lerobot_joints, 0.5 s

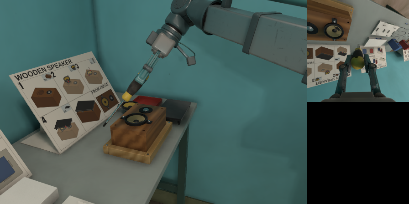R joints 35 100 111 109 37 -91 130, 704 -283 271, 45 42 -79, -39 89 25, 32. Torso joints 620. Base. Camera 438 286 466, 34 -85 -40, -93 -37 -1
{"j1.pos": 34.5, "j2.pos": 100.2, "j3.pos": 111.5, "j4.pos": 108.6, "j5.pos": 36.9, "j6.pos": -90.6, "j7.pos": 130.2, "grip.pos": 34, "t1.pos": 620.3, "forward.pos": 0.0, "left.pos": 0.0, "turn_left.pos": 0.0}

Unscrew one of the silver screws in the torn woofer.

{"j1.pos": 27.7, "j2.pos": 106.7, "j3.pos": 154.8, "j4.pos": 152.0, "j5.pos": 5.3, "j6.pos": -108.4, "j7.pos": 159.6, "grip.pos": 24, "t1.pos": 620.2, "forward.pos": 0.1, "left.pos": 0.2, "turn_left.pos": 0.0}
